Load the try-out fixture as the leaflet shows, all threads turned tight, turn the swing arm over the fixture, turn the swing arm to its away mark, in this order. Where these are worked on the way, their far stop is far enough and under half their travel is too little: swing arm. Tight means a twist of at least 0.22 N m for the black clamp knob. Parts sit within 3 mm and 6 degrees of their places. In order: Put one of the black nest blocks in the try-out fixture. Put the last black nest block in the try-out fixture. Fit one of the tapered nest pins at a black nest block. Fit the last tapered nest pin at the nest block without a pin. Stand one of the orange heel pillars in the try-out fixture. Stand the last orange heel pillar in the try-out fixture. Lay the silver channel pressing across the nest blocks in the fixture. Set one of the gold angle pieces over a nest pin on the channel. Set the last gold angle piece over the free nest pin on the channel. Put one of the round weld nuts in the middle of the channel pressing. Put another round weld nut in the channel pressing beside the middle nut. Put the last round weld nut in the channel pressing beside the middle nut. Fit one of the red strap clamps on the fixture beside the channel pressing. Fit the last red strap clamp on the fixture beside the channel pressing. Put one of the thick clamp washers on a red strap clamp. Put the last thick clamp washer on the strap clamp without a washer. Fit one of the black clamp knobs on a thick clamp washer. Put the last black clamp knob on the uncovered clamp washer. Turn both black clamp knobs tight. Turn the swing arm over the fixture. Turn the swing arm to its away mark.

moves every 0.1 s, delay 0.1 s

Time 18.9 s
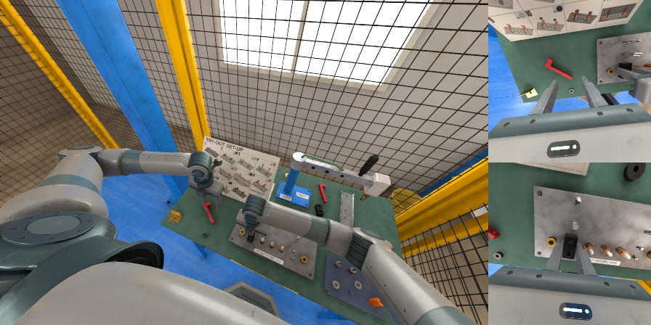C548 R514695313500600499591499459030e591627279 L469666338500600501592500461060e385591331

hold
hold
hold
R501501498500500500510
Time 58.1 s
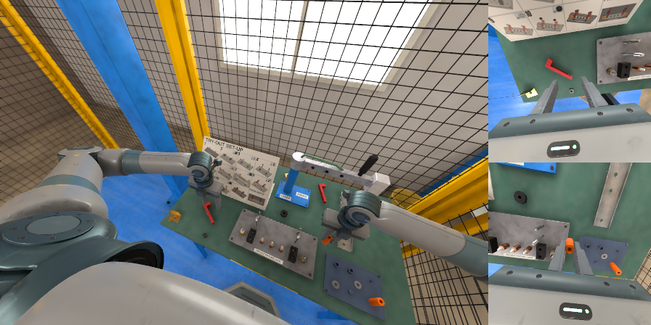C548 R582670305500600500591500459021e648597252 L468666338500600501592500461060e384590331

R452494532
R460497526
R471499518
R481501511
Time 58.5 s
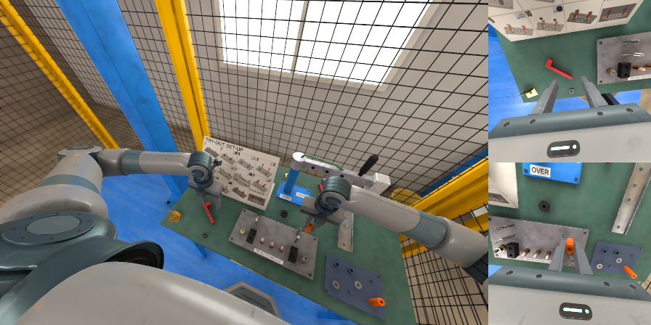C548 R569668314500600500591500459021e638600265 L469666338500600501592500461060e385590331

R490502506
hold
hold
hold
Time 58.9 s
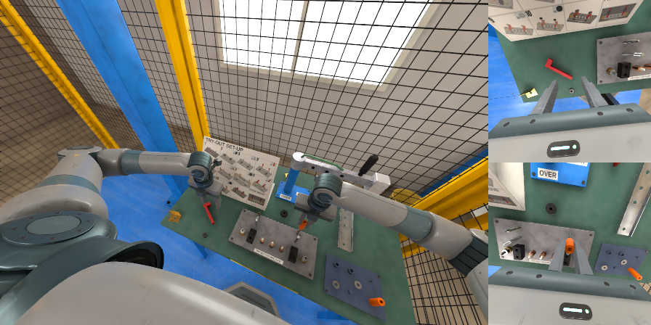C548 R566669316500600500591500459021e636600268 L469666338500600501592500461060e384590331

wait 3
R501501498
hold
hold
R501504498
R502507498
R502510498
R501512499
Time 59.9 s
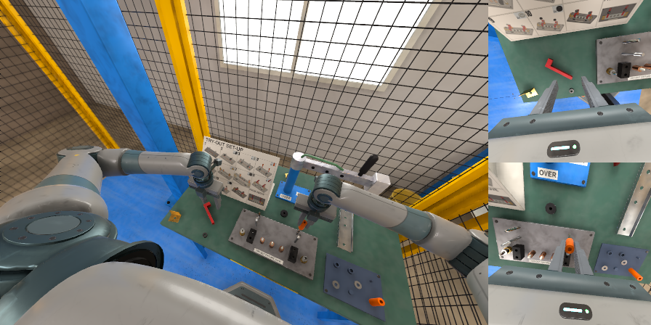C548 R567670316500600500591500459021e636601267 L469666338500600501592500461060e384590331

R501512499
R500511499
R500509499
R501507498
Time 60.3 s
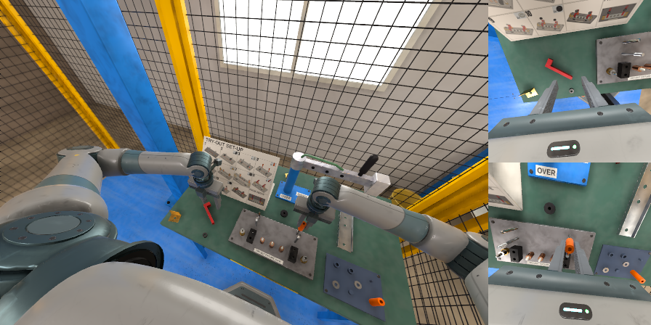C548 R567674316500600500591500459021e636603266 L469666338500600501592500461060e385590331

hold
hold
hold
hold
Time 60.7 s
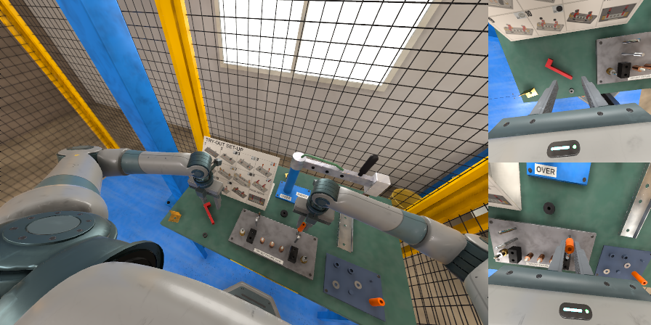C548 R567675316500600500591500459021e636603266 L469666338500600501592500461060e385590331

R501505499
R501509499
R501518498
R501526498
R501532498e494510498
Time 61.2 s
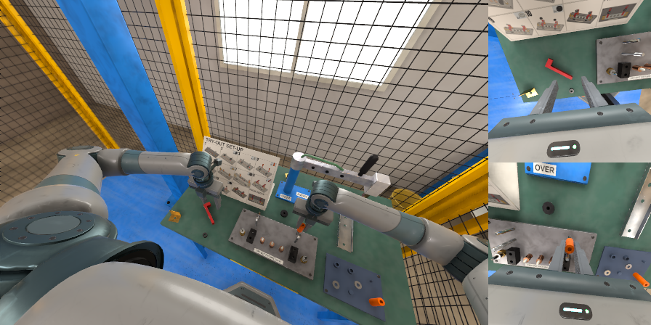C548 R567679316500600500591500459021e635605265 L469666338500600501592500461060e385590331

R501535499
R501530499
R501523498
R501514498
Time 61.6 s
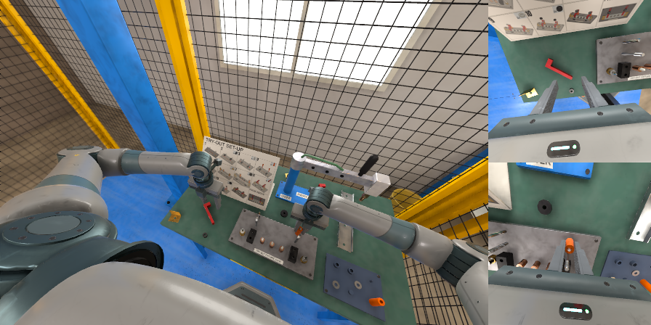C548 R567688316500600500591500459021e633609264 L469666338500600501592500461060e385590331

hold
hold
hold
R501502499500500500511
hold
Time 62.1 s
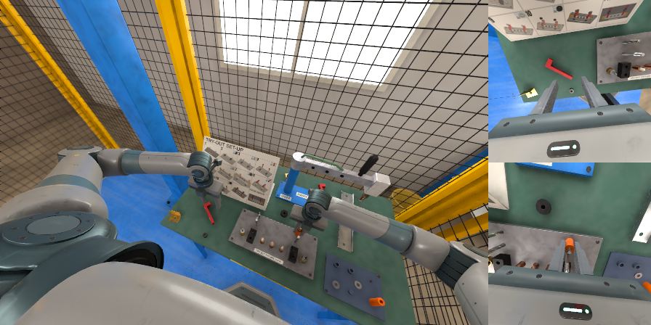C548 R567690316500600500591500459021e633610264 L469666338500600501592500461060e385590331

hold
hold
R499496499
R499488499
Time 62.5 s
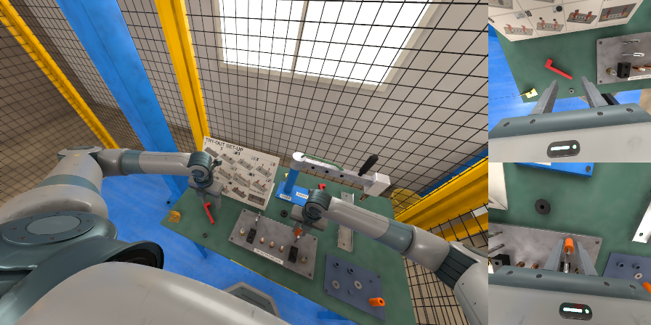C548 R567690316500600500591500459032e632610264 L469666338500600501592500461060e384590331

R500476499500499500500
R501464498500498500500
R509460493499493499500
R521465485499485498500
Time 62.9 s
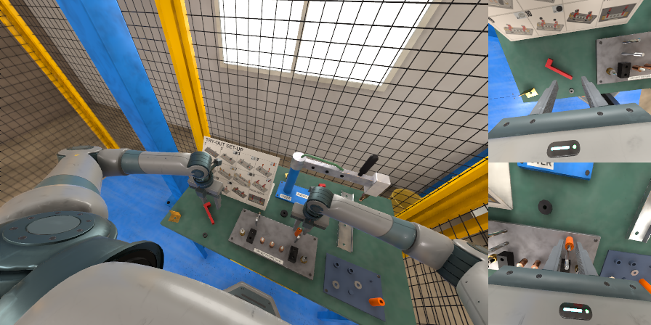C548 R567682316500600500592500461032e635606265 L469666338500600501592500461060e385590331

R536477475498476497512e530470485
R549489466498469497500e537469472
R558498460497465497500
R562504456496463496500
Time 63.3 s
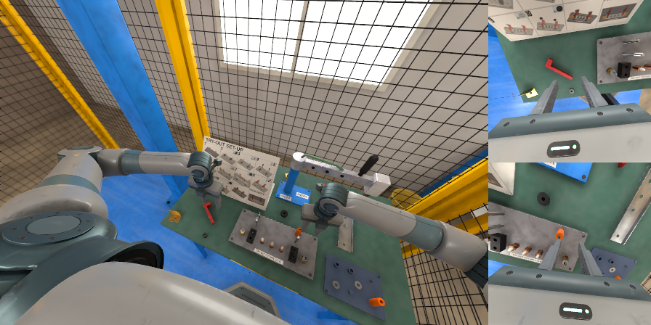C548 R578675309503600499599497485044e645597257 L469666338500600500592500461060e385590331

R563506455495463496500
R562508455495463496500
R561508453495462497500
R558508450494462497500e527472449
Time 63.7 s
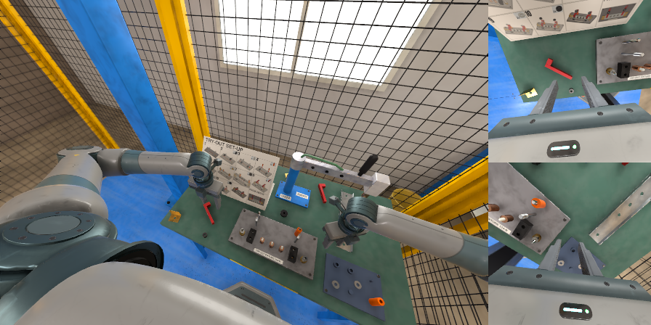C547 R597677295508600497596493526044e656589242 L468666338500600501592500461060e384590331

R555508446494462497500e524472448
R549507442493462497500
R543507438493463497500
R535505436493464498500
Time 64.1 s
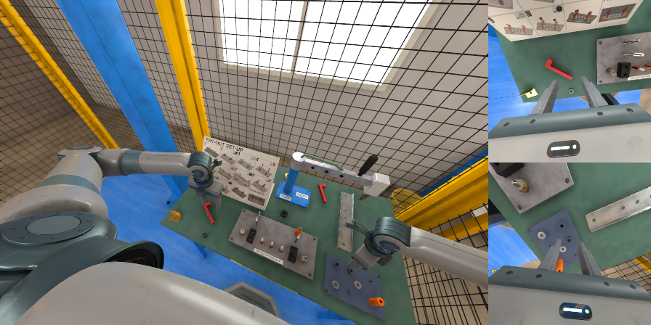C547 R614679278513599494577494563044e663581225 L468666338500600501592500461060e384590331

R528505439493467498500
R521506446494472499500
R515507458495478499500
R510507471496485499500
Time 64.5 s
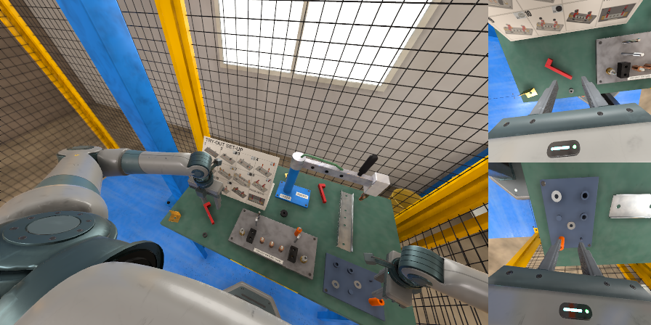C547 R623681260516598493551498586044e665577210 L468666339500600501592500461060e384591332

R506506483497490499500
R503504492
R501503496
hold
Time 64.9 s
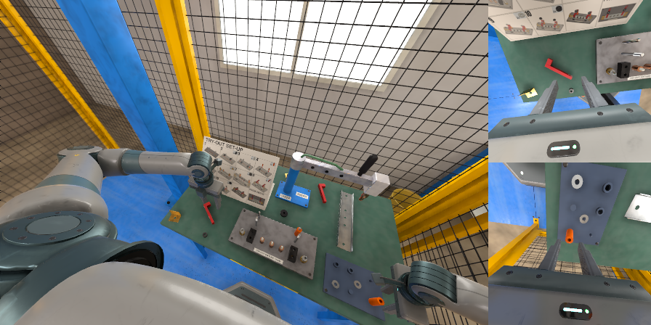C547 R625682255518598492541500591044e665576207 L469666339500600501592500461060e384591331

hold
hold
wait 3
R498501500
hold
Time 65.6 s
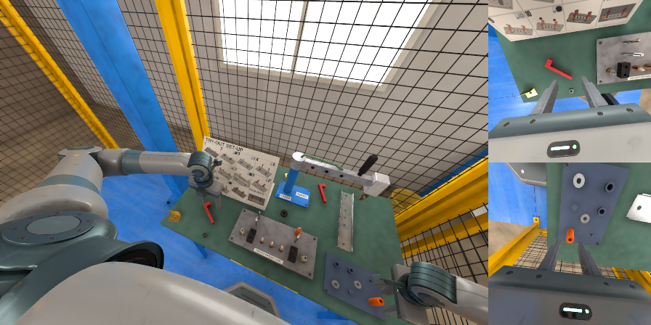C547 R625682255518598492541500591044e665576207 L468666339500600501592500461060e384591331

hold
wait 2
R499504499
R498509499
R498518499
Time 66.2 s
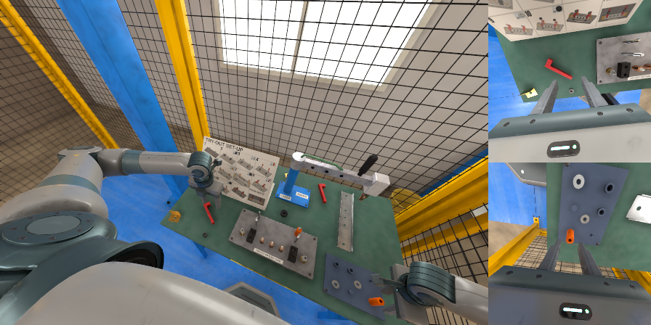C547 R625683255518598492541500591044e665577208 L468666339500600501592500461060e384591331

R498525500
R499526500
R499522499
hold
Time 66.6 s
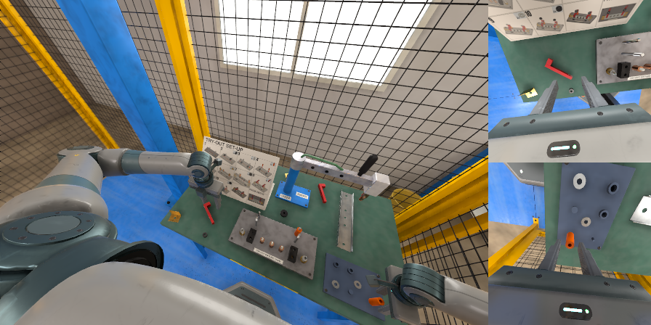C547 R624690255518598491541500591044e664581210 L468666339500600501592500461060e384591331

hold
R499503499
hold
R500501500501500500460
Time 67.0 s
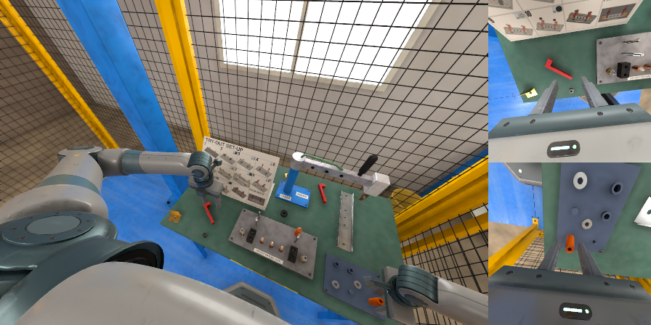C547 R624692255518598492541500591044e664582211 L469666339500600501592500461060e384591331

R500501500501500500460
R500501499500500500477
hold
hold
hold
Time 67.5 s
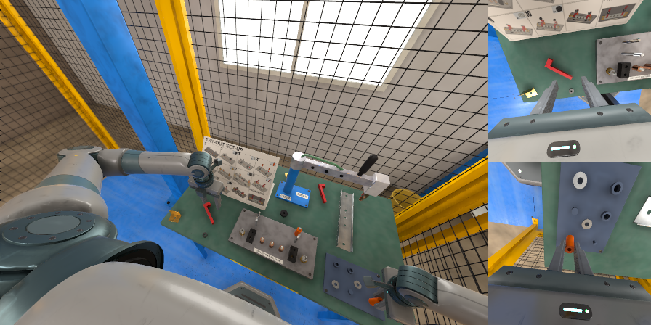C547 R624692255518598492541500591021e664582211 L468666339500600501592500461060e384591331

R500493499e502493500
R499484500e503489499
R496467502501501500500e505481496
R490454506500503500500
R480448514500504500500
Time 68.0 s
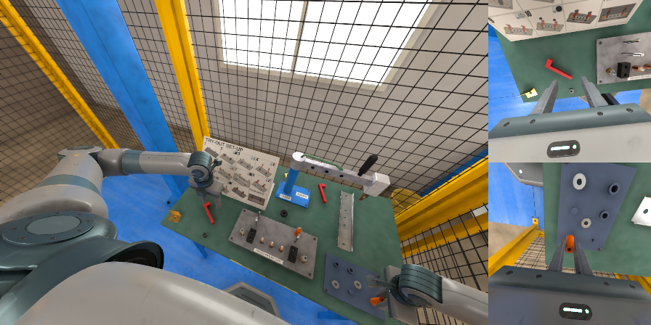C547 R624686255518598492541500591021e665577210 L468666339500600501592500461060e384590331

R469450523500505500500
R458458531500505500500
R451467537500506500500
R447477540499506500500
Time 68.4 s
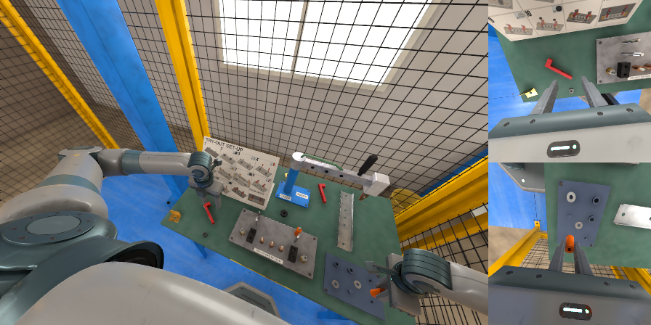C547 R614671263518598492546499589021e664577222 L469666339500600501592500461060e384591332

R444484542499506500500e478514580
R443489543500505500500e473513580
R442492543500505500500e468513578
R442494543500505501500e463513574
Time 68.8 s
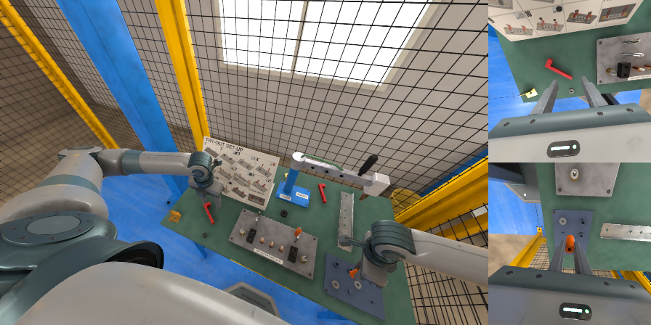C548 R597665276517598490551500586021e657582246 L468666338500600501592500461060e384590331

R442496543500506501500e459513570
R442496544501506501500
R442496543501506501500
R442496543501506500500
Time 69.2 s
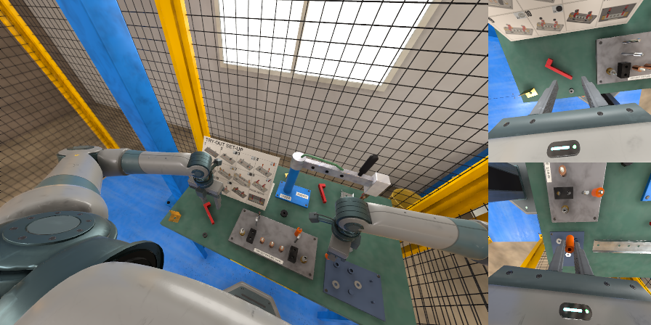C548 R580664290516598489557500582021e644586267 L469666338500600501592500461060e384590331

R442496543501506500500
R442496543501506500500
R443496543501505500500
R443497543500505501500
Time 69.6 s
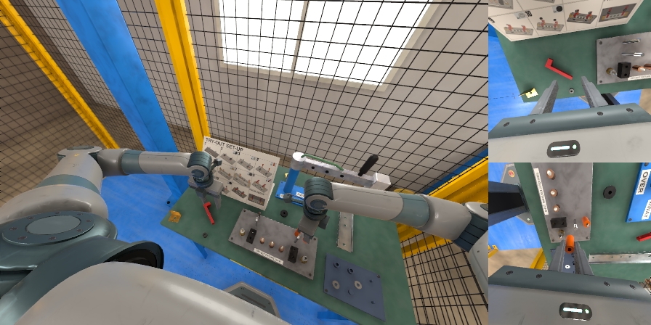C548 R562662304516598488562500578021e628589284 L469666338500600501592500461060e385590331

R443497544501505501500
R443498543501506501500e442498538
R443500543501506500500
R445503541501506500500
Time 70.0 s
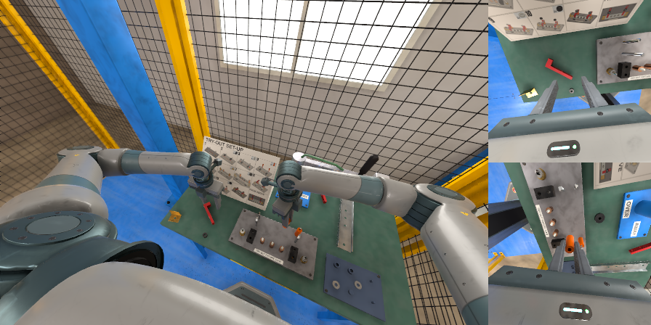C548 R544661318515598487567500575021e610589296 L469666338500600501592500461060e385590331

R448507538501505500500
R457512532501504500500
R467516525501503500500
R479517516501503501500
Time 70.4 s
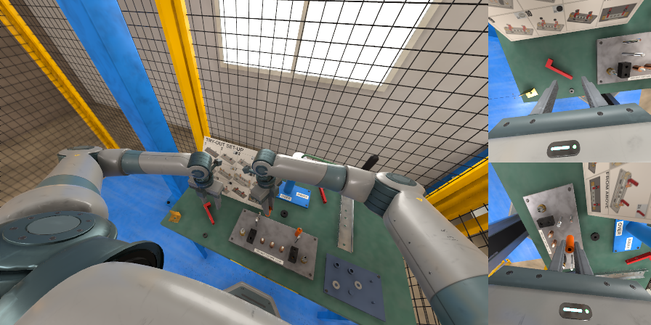C548 R528664331514598485571500571021e593591303 L469666338500600501592500461060e385591331

R489515509
R496510503
R499506501
hold
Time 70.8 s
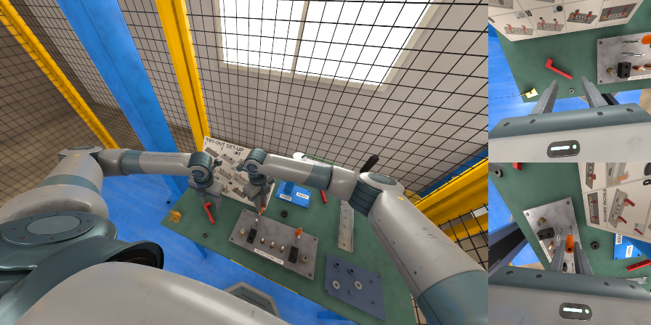C548 R524668334513598486572500569021e589593303 L469666338500600501592500461060e385591331

hold
hold
hold
hold
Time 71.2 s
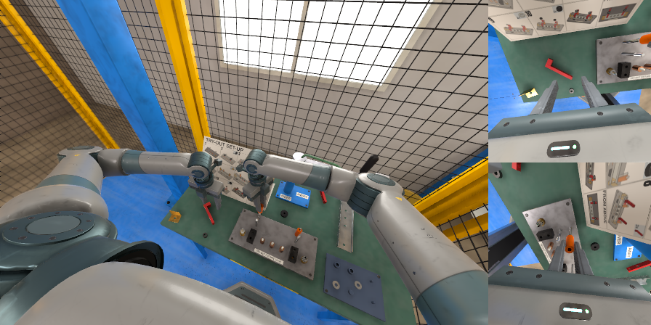C548 R524668334513598486572500569021e589593303 L469666338500600501592500461060e385591331

hold
hold
R501500498
hold
R502500498
R501500498500500499500
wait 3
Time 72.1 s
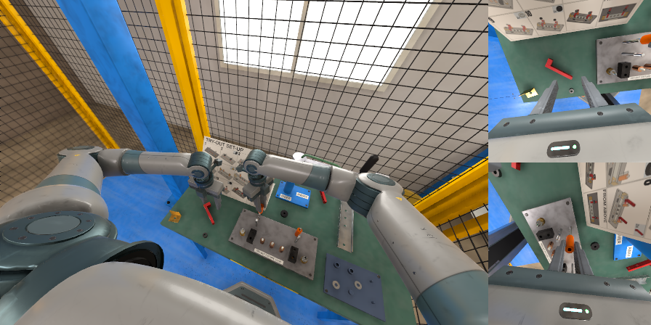C548 R524668334514598486572500569021e589593303 L469666338500600501592500461060e385591331

R501502499
R500504499
R500505499
R500506499
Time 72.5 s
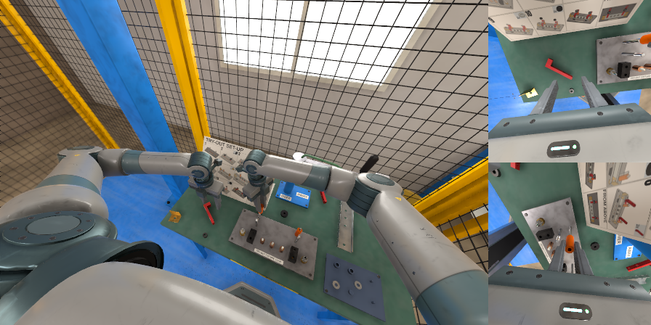C548 R524669334514598486572500569021e589593303 L469666338500600501592500461060e385591331

R500508499
R501510499
R501511499
R501511499
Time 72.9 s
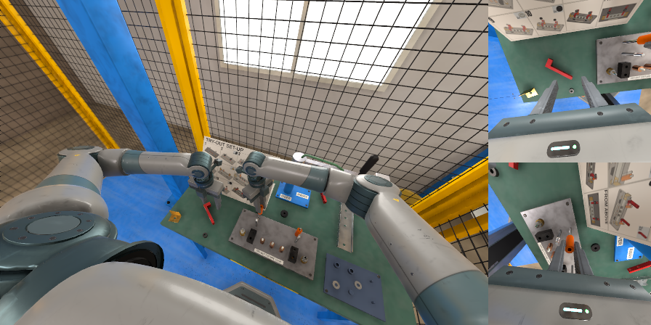C548 R524672334514598486572500569021e588595303 L469666338500600501592500461060e385591331

R501509498
R501507498
R501505498
hold
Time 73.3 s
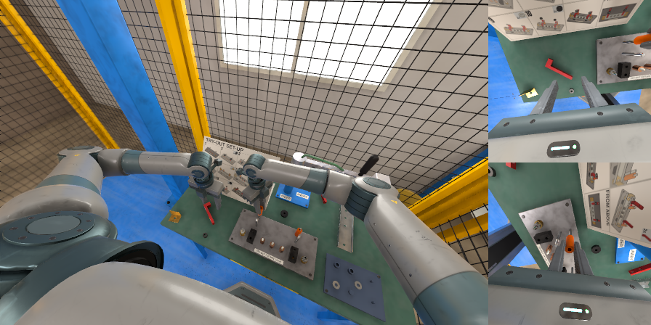C548 R524674334514598486572500569021e588596302 L469666338500600501592500461060e385591331

hold
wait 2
R501504498
R501508498
R501517498
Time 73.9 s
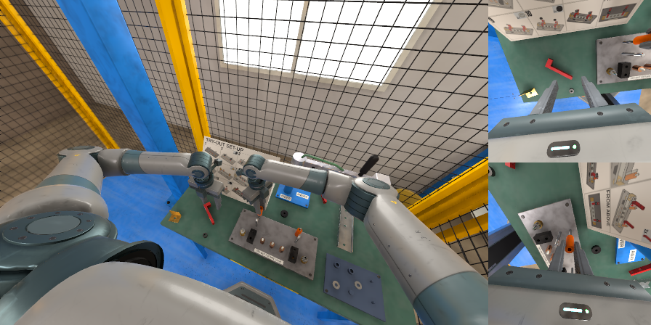C548 R524675334514598486572500569021e588597302 L469666338500600501592500461060e385591331

R501526498
R501532498
R501535498e491513496
R501530498
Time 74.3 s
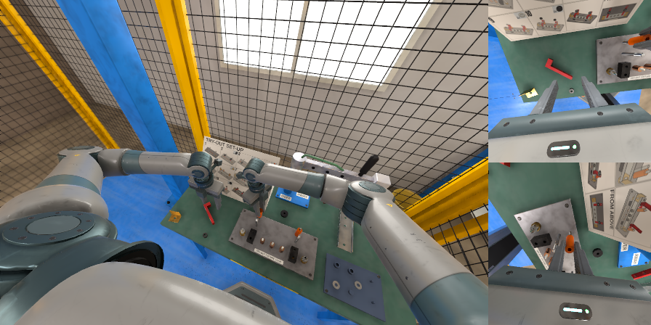C548 R524682334514598486572500569021e586601300 L469666338500600501592500461060e385591331

R501523498
R501514498
hold
hold
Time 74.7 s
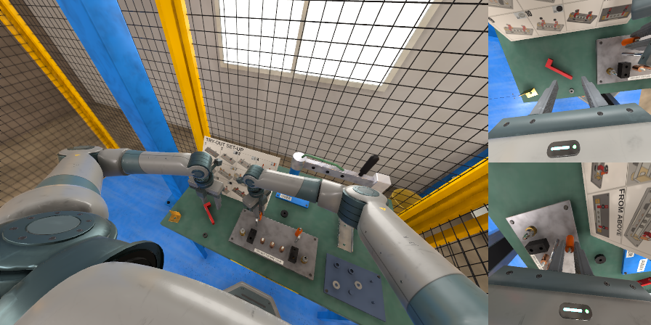C548 R524689334514598486572500569021e585603300 L469666338500600501592500461060e385591331

hold
R501502498500500500511
hold
hold
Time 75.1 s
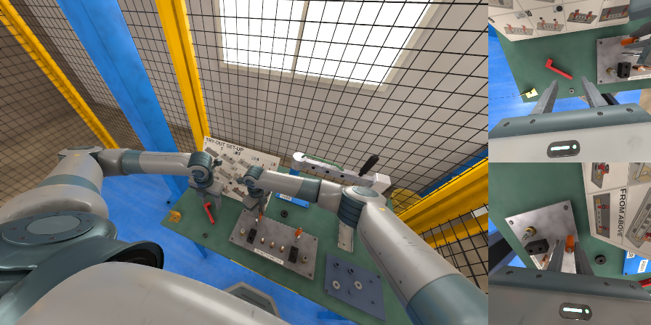C548 R524689334514598486572500569032e585603300 L469666338500600501592500461060e385591331

hold
R500498499
R500492499
R500482499
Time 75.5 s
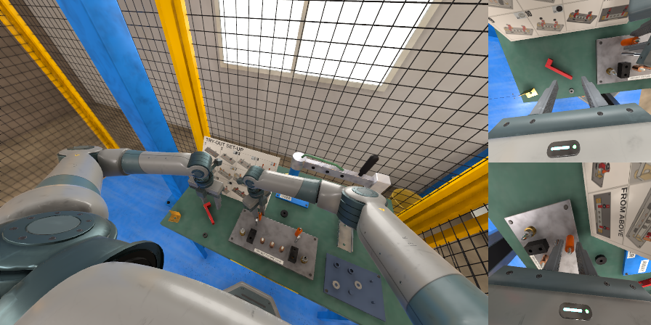C548 R524689334514598486572500569032e585603300 L469666338500600501592500461060e385590331

R501465499
R502449499500501500500
R508439499503506499500
R518438500507511498500e528466507
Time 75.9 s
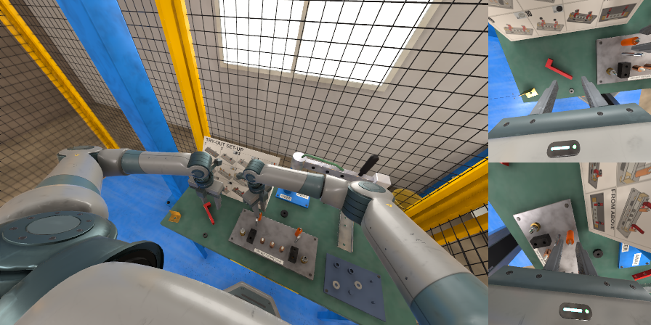C548 R524675334514598486573499568032e588597302 L469666338500600500592500461060e385590331

R535450500509515497500
R551465501511518498540
R564484501511519498540
R572498501512520498540
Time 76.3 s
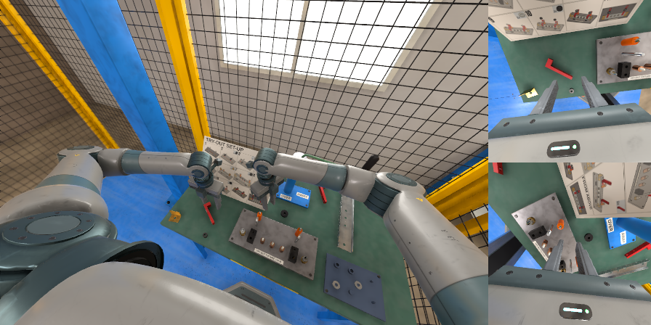C548 R538662335515599495584490553032e603589299 L469666338500600500592500461060e385590331

R574509501512520499540
R574516501512520499540
R573521502513520500525
R573523502513520500500e550506457
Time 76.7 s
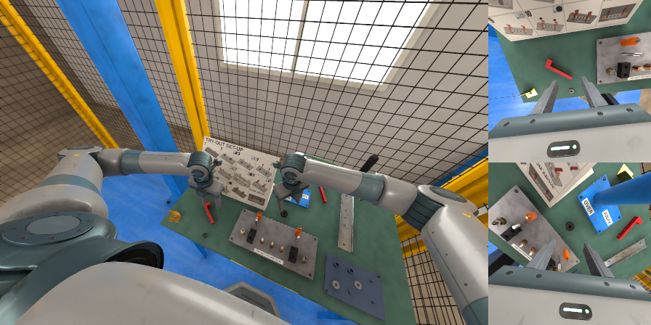C548 R560666336516599505593484532080e621591288 L469666338500600501592500461060e385590331

R572524501513520501500e548506454
R573524501513520501500e544505453
R572524501513520502500e541507451
R572523501513519502500e538507450
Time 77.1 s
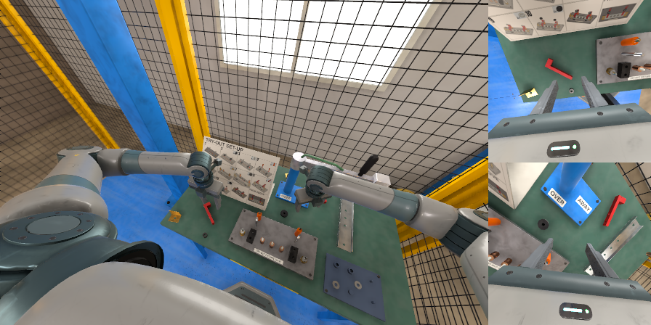C548 R583674337517597515598482508084e636594273 L469666338500600501592500461060e384590331

R573523501514519503500e534507450
R573523501514519503500e531506450
R573524501514519504500e527506451
R572524501514519504500e523506453
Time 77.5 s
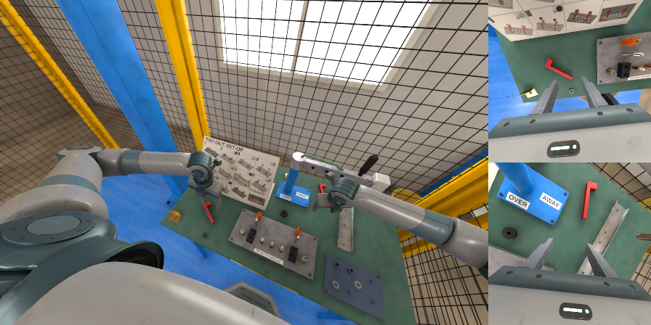C548 R605680338518595525598486485084e646596257 L468666338500600501592500461060e384590331

R570524501513518505500
R567523501513518505500
R559521501512515504500
R548519500510513504500
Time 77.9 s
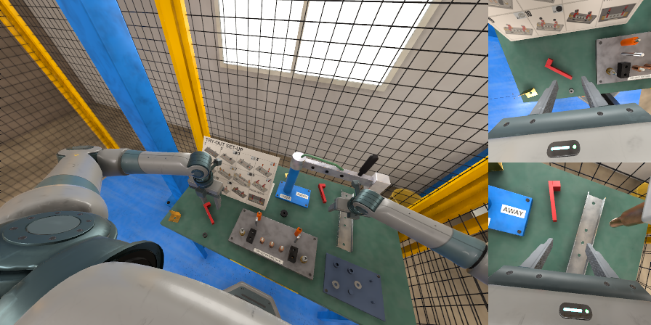C548 R626688338518592534593495465084e651598244 L468666338500600501592500461060e384590331

R534514500507509503500
R522511500505506502500
hold
R505504500502502500500
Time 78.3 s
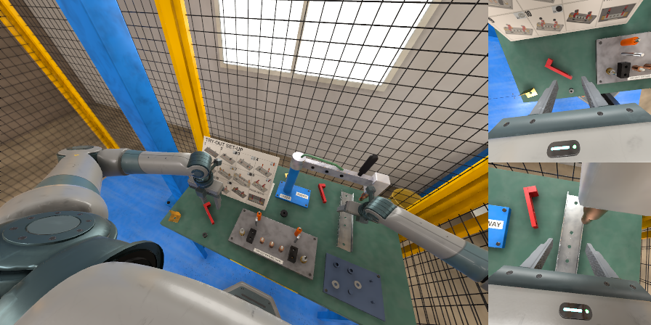C547 R635692338519590539590500457084e652600239 L468666338500600501592500461060e384590331

R502502500
hold
R500501499
hold
hold
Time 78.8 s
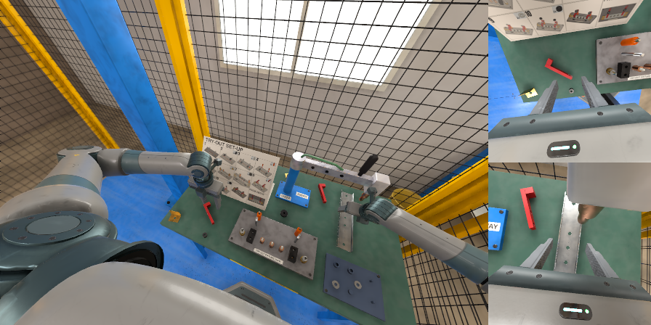C548 R636692339519590539590500456084e652600238 L468666338500600501592500461060e384590331

hold
hold
R499500499
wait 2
R499504499
R499508499
R499515499
R499520500e494506506
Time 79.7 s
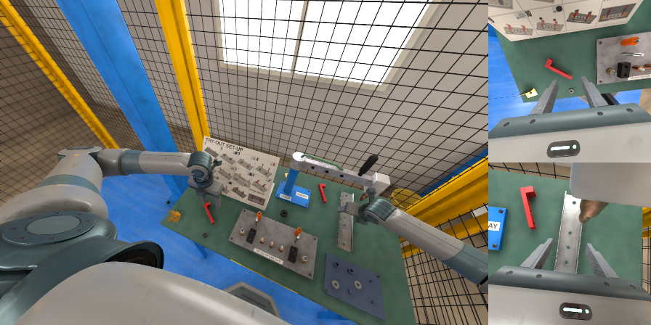C547 R636694339519590539590500456084e651601239 L468666338500600501592500461060e384590331

R499521500
R499517500
R499511499
R499506499
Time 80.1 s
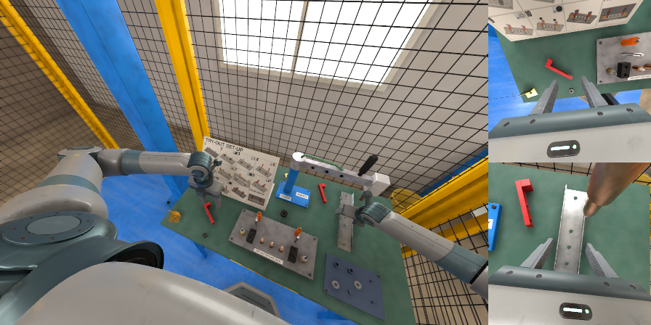C548 R635700339519590539590500456084e649604240 L468666338500600501592500461060e384590331

hold
hold
hold
R500500499500500500460
